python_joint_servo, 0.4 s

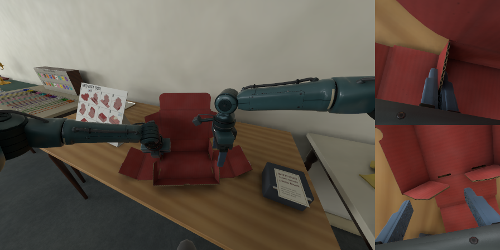R joints 114 30 -114 99 109 -76 -27, 463 -116 902, 1 1 -100, 100 -1 1, 80. L joints 97 32 -111 100 62 -63 80, 556 123 819, 50 0 -87, 1 -100 0, 2. Torso joints 294. Base. Camera 119 -1 1244, 85 0 -53, -1 -100 0
right.servo_j([1.993, 0.519, -1.994, 1.724, 1.904, -1.318, -0.479])
right.gripper.move(0.080)
left.servo_j([1.685, 0.553, -1.940, 1.745, 1.075, -1.098, 1.395])
left.gripper.move(0.002)
torso.move(0.294)
base.move(0.000, 0.000, 0.000)

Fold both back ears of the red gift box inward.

right.servo_j([1.985, 0.517, -1.995, 1.724, 1.898, -1.316, -0.489])
left.servo_j([1.684, 0.554, -1.940, 1.746, 1.071, -1.096, 1.397])
left.gripper.move(0.000)
